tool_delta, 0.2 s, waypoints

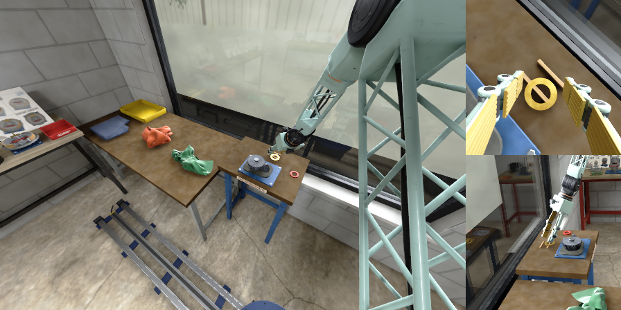R 288 698 755, -7 85 52, 99 0 13, 70. Camera 1595, 0 69 72, 100 0 0

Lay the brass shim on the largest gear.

R491500514500500500500
